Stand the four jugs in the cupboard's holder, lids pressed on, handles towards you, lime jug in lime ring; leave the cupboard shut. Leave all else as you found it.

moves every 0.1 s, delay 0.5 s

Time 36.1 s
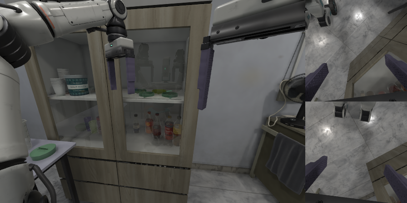C516 R540519292500600500430500571128e552487226 L469517352500600500429500571128e426485301 E545515

hold
E490506
E466521
E432542
E401562
E381574
E379575
E393566
E423548
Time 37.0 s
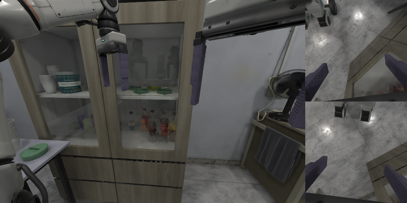C520 R532517296500600500421500562128e552486233 L454516347500600500421500562128e418484292 E538520

hold
hold
hold
hold
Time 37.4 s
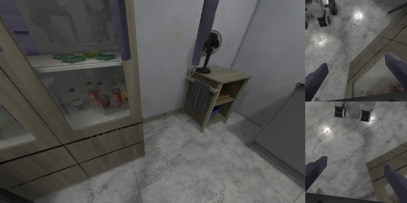C538 R494510304500600500401500516128e542479259 L402509311500600500401500516128e397477245 E509538

hold
hold
hold
R511508500498505501460 L488516500500509504474e487509496
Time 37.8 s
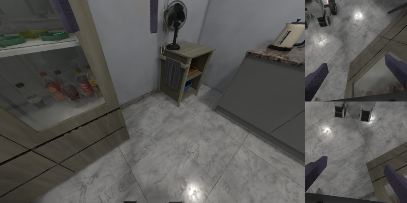C543 R483508303500600500400500501128e537477265 L390507297500600500400500501128e395475231 E500543

R523517499495511501460 L475532499499519508500
R532521498495516502460 L469542500499526510500
R537523496496520503500 L466547501499530512500
R537522495498523503500e555492491 L466549502498531512500
R536521495499525502460e547493484 L468547504497532512500e479525488
R532519496500526502470 L470547506496532513500e482525489
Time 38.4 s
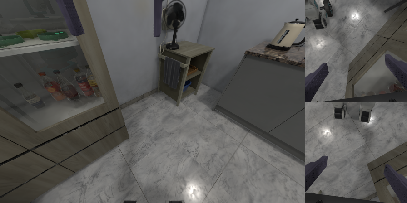C543 R488512303499600497400499509128e546475267 L385514296494600500401494515128e390478229 E500543

R530518497500526502500e538501487 L473546507496531513500e480530492
R528516499500526502500e537506494 L475546510496531512500e481532494
R526515500500527501500e535510497 L478546513495532512500e483530495
R524515499500527501500e530509496 L481546515494532513500
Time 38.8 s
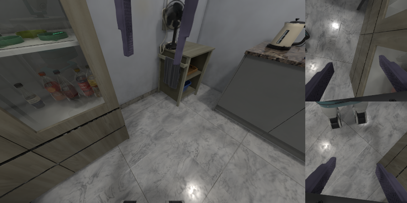C543 R506523301492600495412495547088e569472263 L368538298475597505426478563102e379490223 E500543

R522515499500526502500e528510496 L484547516494531514500
R521514500499526502500e527513498 L486549518493530515500
R521514501499527502500e523513497 L487550519492529515500
R519513501499527502500e522512496 L488553520491529516500
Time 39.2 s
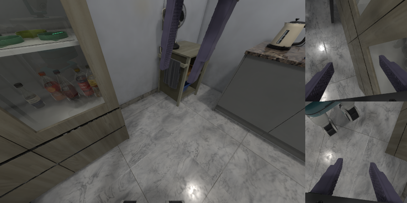C543 R516529301488599499434493575060e586474259 L359556302463592513463473589102e370504220 E500543

R518512500498527502500e520511496 L489555519490528517500
R518513500497526502500e518513498 L490557517488526518500
R517513501497526502500e516512496 L490557516487524519500
R515511501498524501500e513508494 L489551510487519519500e494586506
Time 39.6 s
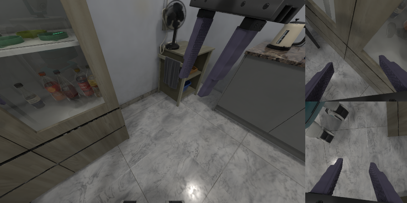C543 R526536300486599504470492595060e598479257 L353578310452585523514481597102e366513222 E500543

R512509500498521501500e512508497 L490545505488515518500e503586499
R512509500498521502500e512510498 L491541504488514518500e509566501
R515511500497523502500e513512498 L491543502487515521500
R515511500496525502500e513513498 L491543501486516523500
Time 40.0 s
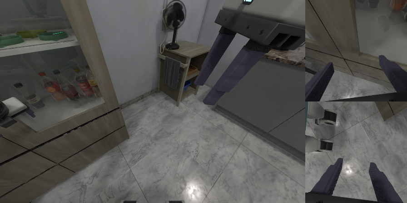C543 R534542301484599507510495599060e607484255 L349602318441575531554508584102e363530230 E500543

R514511500496526502500 L491539500486516524500
R514511500496527502500 L493533499486516525500
R514510500496527502500e512512497 L496527500487516525500
R514511501496526502500 L498522501489516524500
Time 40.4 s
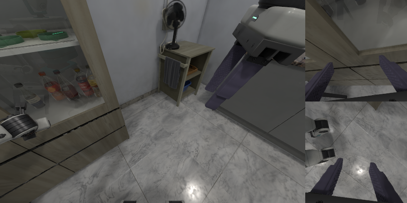C543 R540546301485598509543499590060e613489254 L345622320429563533565540564102e366561231 E500543

R514511501496526503500e511513497 L500517503490517523500
R513510500496527502500e511514497 L503513505491517523500
R513510500495527502500 L506509507492517523500
R512510500495526502500 L509507508494518522500
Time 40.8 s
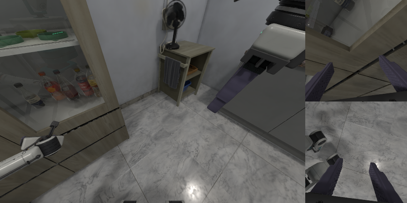C543 R547552301485598509579507561060e618494252 L343639321418539542554578533102e372575232 E500543

R512510500495526502500 L512504509495519521500
R512509500496525502500e509513497 L515504509495518519500
R510508500497520502500 L514502508497515515500
R507506500497514501500 L511501506498511510500
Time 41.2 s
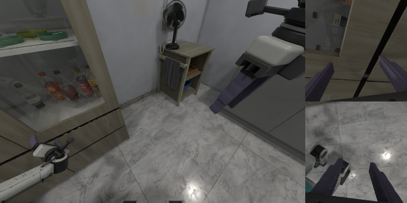C543 R552556301484598509595512529060e622500250 L344644323420519558531594512102e376581232 E500543

R503502500498507500500 L506500503499505505500
hold
hold
hold
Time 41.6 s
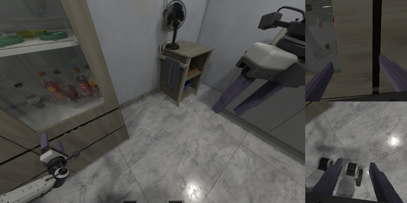C543 R557560301484598508598517490060e626504249 L350646327437501577503600501102e378584232 E500543

hold
L499500500
L498500500
hold
hold
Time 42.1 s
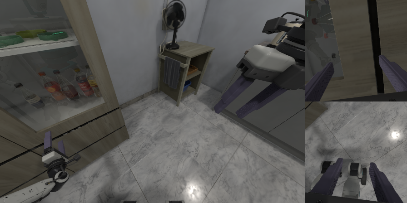C543 R558560301485599508598516486060e626505249 L351646327439500579500600500102e378585232 E500543

L494500508
L488500516
L485500519
L485500518
L489500515
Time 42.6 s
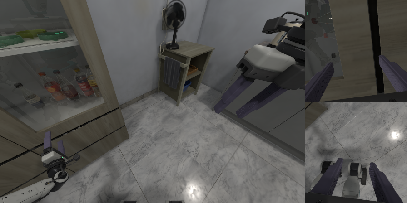C543 R558560301485599508598516486060e626505249 L351646327439500579500600500102e378585232 E500543

L493500511
L496500506
hold
L500500500
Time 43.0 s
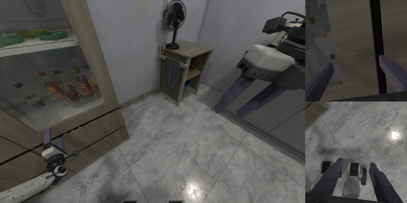C543 R558560301485599508598516486060e626505249 L345646335439500579500600500102e380586236 E500543

L500500499500500500460
L500500499500500500460
L500500500500500500460
hold
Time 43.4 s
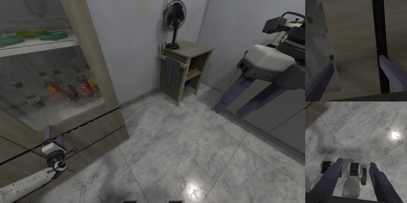C543 R558560301485599508598516486060e626505249 L343646338439500579500600500102e381587238 E500543

hold
L500498500500500500460
L501498499500500500490
L505498494500498500490
L511498488500496500490
L518498480500493500500
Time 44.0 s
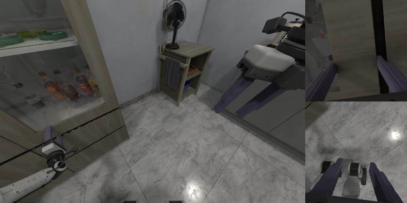C543 R558560301485599508598516486060e626505249 L343646338439500579500600500090e381587238 E500543

L523498475500492500500
L527498474501491500500
L528498475501491501500
L529498476501491501500
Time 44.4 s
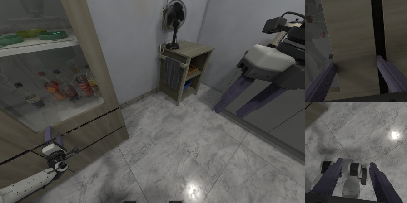C543 R558560301485599508598516486060e626505248 L345646335436500577500600500090e381587237 E500543

L529498478501491501500
L530498479501491501500
L530498481501492501500
L525498485501494501500
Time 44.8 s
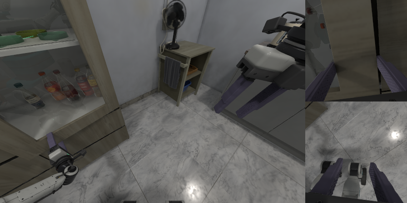C543 R558560301485599508598516486060e626505249 L356646323425501566501600499090e383590233 E500543

L518498491501496501500
L510498496
L504498500501500501500
hold
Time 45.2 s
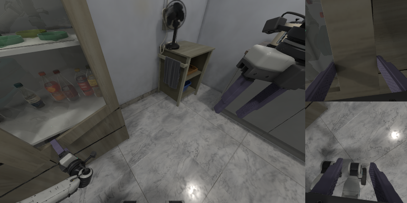C543 R558560301485599508598516486060e626505249 L370646312415501552501600500090e390597232 E500543

hold
L500498502501501501512
hold
hold
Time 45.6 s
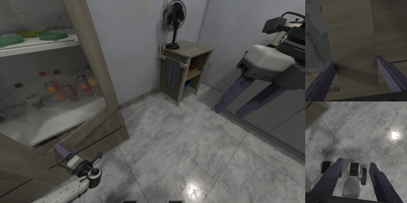C543 R558560301485599508598516486060e626505249 L374646310413501549501600500090e393600232 E500543

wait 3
L505501492499501500460
L514502476499503499460
L511503463499508498460
L495504455499516497500
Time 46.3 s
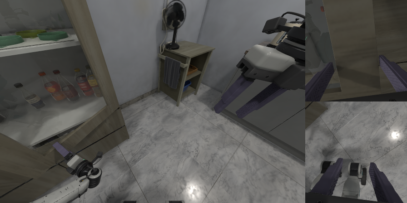C543 R558560301485599508598516486060e626505249 L373645310413500550500600500102e393600232 E500543

L483506454498521497460
L479507458497523496460
L478506462497524496460
L477506464497524496460
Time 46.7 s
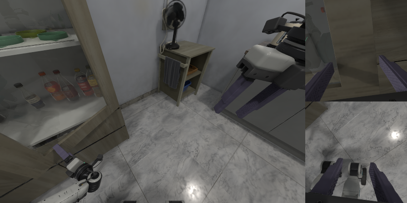C543 R558560301485599508598516486060e626505249 L377646303415502553501600499091e390597225 E500543

L477505468497523496460
L478503473497523495500
L479502479497523495500
L479500484497523495500
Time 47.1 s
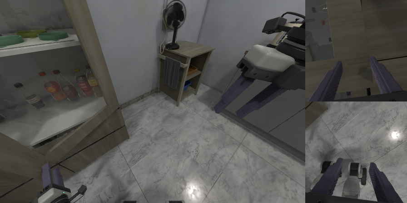C543 R558560301485599508598516486060e626505249 L369649282441509580506600493041e374578215 E500543

L480497492496523495500
L480494500496523495500
L481490511496523495500
L483487521496523495500
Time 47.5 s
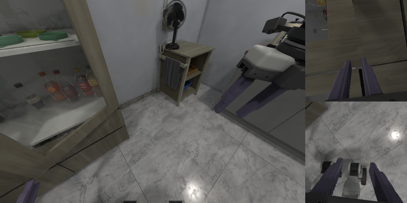C543 R558560301485599508598516486060e626505249 L360651271470516594509599487022e368565214 E500543

L489486529496522495500
L497486535495522495500
L507488534496517496500
L518493529498510498500
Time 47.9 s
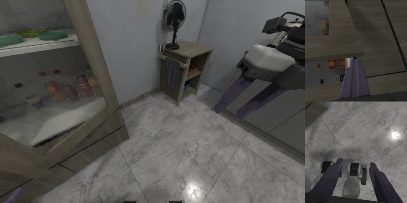C543 R558560301485599508598516486060e626505249 L351649268507522597510597477000e367563217 E500543

L532494513503507499500
L547491491512509499500
L560489478517511497500
L564488477516511495500
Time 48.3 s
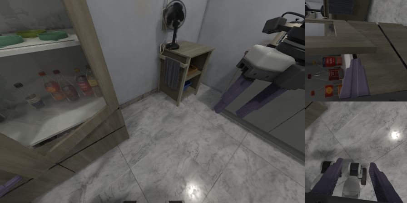C543 R558560301485599508598516486060e626505249 L348642282541526588508594468000e367565223 E500543

L561489479513511495500
L561490481510511495500
L562490484507511494500
L563490488504511493500
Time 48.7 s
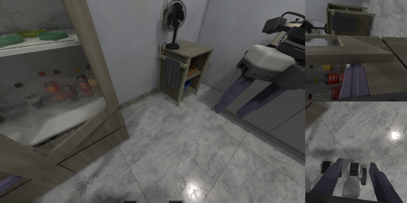C543 R558560301485599508598516486060e626505249 L365639284553517583506597477000e366563223 E500543

L563492491501512494500
L563493494497512494500
L563493497494512495500
L564494500491513495500e498495509
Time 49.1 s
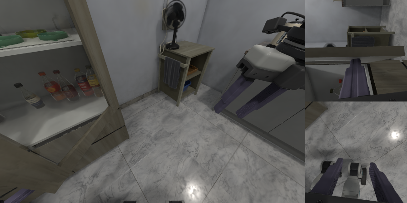C543 R558560301485599508598516486060e626505249 L392635275566498575511599493000e366563222 E500543

L564495504488513496500
L563495507486513497500
L562495509484512499500
L562496513482511500500
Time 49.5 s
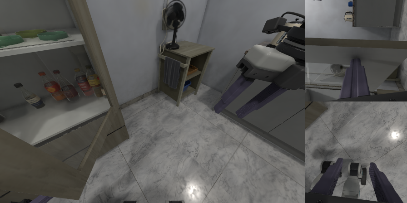C543 R558560301485599508598516486060e626505249 L420631272577491563519598490000e366562223 E500543

L560495516480509501500
L558495519479507502500
L555495522479504504500
L552493524480502504500e508511529
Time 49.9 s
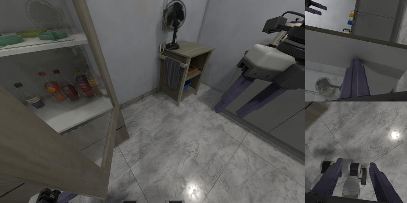C543 R558560301485599508598516486060e626504249 L448628274588497548521592468000e365560227 E500543

L548493525480500504500e511509539
L544494526480498505500e514512536
L541495525481497506500
L537494523482496505500
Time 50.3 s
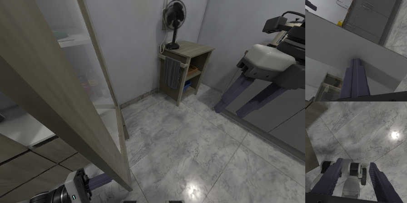C543 R558560301485599508598516486060e626504249 L475626281593511536514579440000e367565233 E500543

L533493523484494505500
L530494523485493505500
L526495523486492505500e528528516
L523495523487492505500e529521520
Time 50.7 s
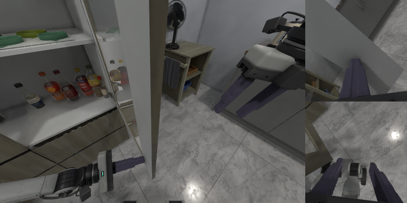C543 R558560301485599508598516486060e626505249 L496623292591527531510559420000e373571248 E500543

L520495521488492504500
L518496518489493504500
L516496517491493504500
L514496515492493503500
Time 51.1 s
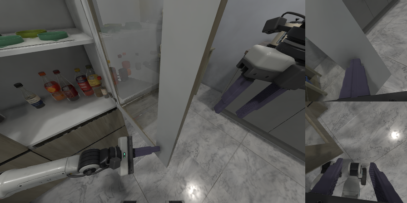C543 R558560301485599508598516486060e626505249 L511620301586541530513538408000e385584255 E500543

L511497512494494502500
L508498509495496502500
L507497508496496502500
L507497508496496501500
